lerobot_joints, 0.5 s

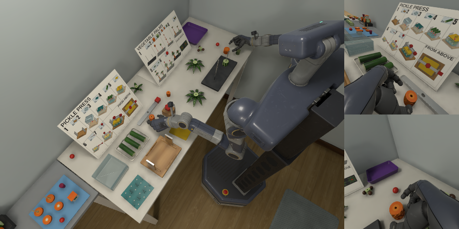R joints 69 82 -129 66 31 18 120, 588 -394 64, 37 67 -64, 88 -48 0, 38, tips 16 11 124, 15 83 125, 6 44 74, -10 40 66, -22 39 60. L joints 52 -8 -28 108 -17 -45 76, 479 379 59, 72 -12 -68, -16 -99 0, 31, tips 15 -15 124, 15 -79 125, 6 -43 75, -10 -40 66, -21 -39 59. Torso joints 638. Base. Camera -77 639 1170, 40 -28 -87, -63 -78 -3
{"right_j1.pos": 68.6, "right_j2.pos": 82.0, "right_j3.pos": -129.4, "right_j4.pos": 66.2, "right_j5.pos": 30.6, "right_j6.pos": 18.2, "right_j7.pos": 120.3, "right_grip.pos": 39, "right_thumb_x.pos": 15.5, "right_thumb_y.pos": 10.6, "right_thumb_z.pos": 124.4, "right_index_x.pos": 15.3, "right_index_y.pos": 82.9, "right_index_z.pos": 125.2, "right_middle_x.pos": 6.5, "right_middle_y.pos": 43.7, "right_middle_z.pos": 74.3, "right_ring_x.pos": -9.7, "right_ring_y.pos": 40.0, "right_ring_z.pos": 66.2, "right_little_x.pos": -21.7, "right_little_y.pos": 38.7, "right_little_z.pos": 59.7, "left_j1.pos": 52.4, "left_j2.pos": -7.8, "left_j3.pos": -28.1, "left_j4.pos": 107.8, "left_j5.pos": -17.1, "left_j6.pos": -45.3, "left_j7.pos": 76.3, "left_grip.pos": 32, "left_thumb_x.pos": 15.3, "left_thumb_y.pos": -15.2, "left_thumb_z.pos": 124.4, "left_index_x.pos": 15.1, "left_index_y.pos": -78.6, "left_index_z.pos": 125.4, "left_middle_x.pos": 6.0, "left_middle_y.pos": -43.5, "left_middle_z.pos": 74.6, "left_ring_x.pos": -9.7, "left_ring_y.pos": -39.7, "left_ring_z.pos": 65.8, "left_little_x.pos": -21.2, "left_little_y.pos": -39.2, "left_little_z.pos": 59.4, "t1.pos": 638.1, "forward.pos": 0.0, "left.pos": 0.0, "turn_left.pos": 0.0}

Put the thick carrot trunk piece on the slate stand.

{"right_j1.pos": 60.8, "right_j2.pos": 80.4, "right_j3.pos": -133.2, "right_j4.pos": 48.9, "right_j5.pos": 22.6, "right_j6.pos": 35.8, "right_j7.pos": 129.1, "right_grip.pos": 39, "right_thumb_x.pos": 15.6, "right_thumb_y.pos": 11.4, "right_thumb_z.pos": 124.4, "right_index_x.pos": 15.3, "right_index_y.pos": 83.1, "right_index_z.pos": 125.2, "right_middle_x.pos": 5.7, "right_middle_y.pos": 43.8, "right_middle_z.pos": 73.7, "right_ring_x.pos": -9.8, "right_ring_y.pos": 39.9, "right_ring_z.pos": 65.7, "right_little_x.pos": -21.6, "right_little_y.pos": 38.7, "right_little_z.pos": 59.7, "left_j1.pos": 52.4, "left_j2.pos": -7.9, "left_j3.pos": -28.0, "left_j4.pos": 107.9, "left_j5.pos": -16.9, "left_j6.pos": -45.2, "left_j7.pos": 76.2, "left_grip.pos": 32, "left_thumb_x.pos": 15.2, "left_thumb_y.pos": -15.3, "left_thumb_z.pos": 124.4, "left_index_x.pos": 15.1, "left_index_y.pos": -78.8, "left_index_z.pos": 125.4, "left_middle_x.pos": 6.0, "left_middle_y.pos": -43.5, "left_middle_z.pos": 74.7, "left_ring_x.pos": -9.7, "left_ring_y.pos": -39.8, "left_ring_z.pos": 65.6, "left_little_x.pos": -20.5, "left_little_y.pos": -39.3, "left_little_z.pos": 59.6, "t1.pos": 638.2, "forward.pos": 0.0, "left.pos": 0.0, "turn_left.pos": 0.0}
